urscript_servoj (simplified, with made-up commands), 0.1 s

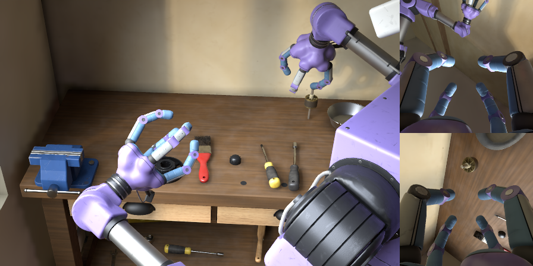R joints 17 48 104 76 -119 -58, 607 -544 201, 37 -21 -91, -20 93 -30, 70, tips 0 -45 179, 45 0 179, 0 45 178, -45 0 179. L joints 19 3 81 149 -111 -89, 571 30 307, -8 -94 34, 70 -29 -65, 72, tips 0 45 179, 45 0 179, 0 -46 179, -45 0 178. Camera -190 772 1066, 56 -59 -58, -73 -69 0
right: servoj([0.2967, 0.8336, 1.8142, 1.3243, -2.0763, -1.0045])
right: rq_move(163)
right: set_thumb([0.000, -0.045, 0.179])
right: set_index([0.045, 0.000, 0.179])
right: set_middle([0.000, 0.045, 0.178])
right: set_ring([-0.045, 0.000, 0.179])
left: servoj([0.3389, 0.0479, 1.4139, 2.6070, -1.9410, -1.5470])
left: rq_move(162)
left: set_thumb([0.000, 0.045, 0.179])
left: set_index([0.045, 0.000, 0.179])
left: set_middle([0.000, -0.046, 0.179])
left: set_ring([-0.045, 0.000, 0.178])

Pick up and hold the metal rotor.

right: servoj([0.2188, 1.0090, 1.7495, 1.3766, -1.8820, -1.1020])
left: servoj([0.3398, 0.0475, 1.4113, 2.6088, -1.9420, -1.5476])
left: rq_move(161)
left: set_thumb([0.000, 0.046, 0.179])
left: set_index([0.046, 0.000, 0.179])
